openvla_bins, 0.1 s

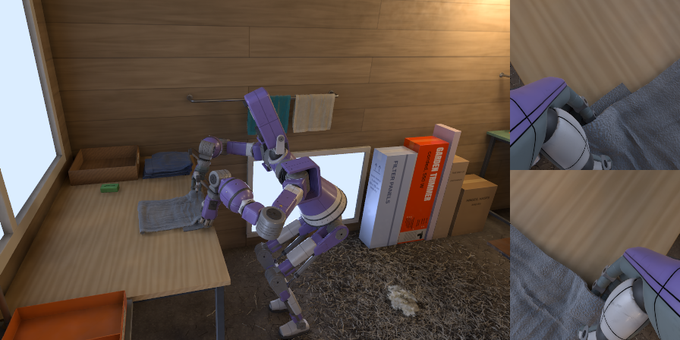R -294 106 1705, -2 92 -40, -39 36 85, 31, tips 15 23 124, 21 70 125, 4 70 125, -13 71 122. L -231 197 1503, -39 36 84, 1 -92 40, 31, tips 15 -23 124, 21 -70 126, 4 -70 126, -12 -70 121. Base. Camera 837, 2 -92 -40

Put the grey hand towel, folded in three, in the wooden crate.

126 126 134 128 128 128 83 128 128 128 128 128 128 128 128 128 128 128 128 130 130 122 128 128 128 83 128 128 128 128 128 128 128 128 128 128 128 128 128 128 128
